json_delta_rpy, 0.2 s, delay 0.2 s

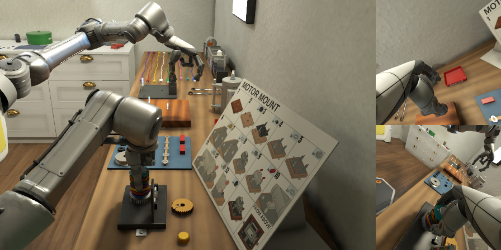R 572 -47 77, -1 2 -100, -19 98 2, 41, tips 14 21 134, 26 78 135, 7 79 135, -11 47 60. L 623 418 205, 2 0 -100, -94 -33 -2, 63, tips 12 -11 134, 26 -90 135, 7 -91 135, -11 -43 71. Base. Camera 774 -746 536, -11 91 -40, 99 13 2

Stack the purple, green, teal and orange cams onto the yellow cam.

{"right": {"position": {"x": 0.3, "y": -0.4, "z": 0.4}, "grip": 0.43, "thumb": {"thumb_x": -0.3, "thumb_y": -5.9, "thumb_z": 0.2}, "index": {"index_x": 0.2, "index_y": 3.2, "index_z": 0.2}, "middle": {"middle_x": 0.0, "middle_y": 4.1, "middle_z": 0.1}}}
